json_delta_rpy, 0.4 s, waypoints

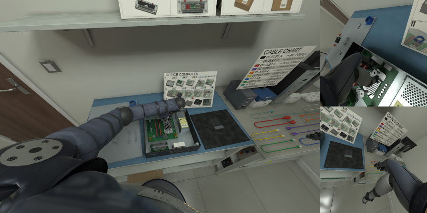R 410 -410 374, 0 0 -100, 100 0 0, 96, tips 15 -12 123, 21 106 124, 4 106 125, -13 107 122, -28 104 102. L 551 143 65, 1 -19 -98, 7 -98 19, 16, tips 15 -31 125, 24 -63 125, 6 -62 126, -10 -41 66, -21 -39 59. Base. Camera 122 28 727, 60 24 -76, 37 -93 0

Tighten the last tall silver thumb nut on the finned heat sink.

{"right": {"position": {"x": 0.5, "y": 0.4, "z": 0.0}}, "left": {"position": {"x": 0.4, "y": 0.9, "z": -0.8}, "rotation": {"roll": 1.4, "pitch": 0.0, "yaw": -33.5}, "grip": 0.00, "thumb": {"thumb_x": 3.1, "thumb_y": -30.5, "thumb_z": -13.0}, "index": {"index_x": -2.0, "index_y": 13.8, "index_z": -4.6}, "middle": {"middle_x": -1.0, "middle_y": 13.9, "middle_z": -7.0}, "ring": {"ring_x": 0.0, "ring_y": 0.0, "ring_z": -3.0}, "little": {"little_x": 0.0, "little_y": 0.0, "little_z": -2.0}}}
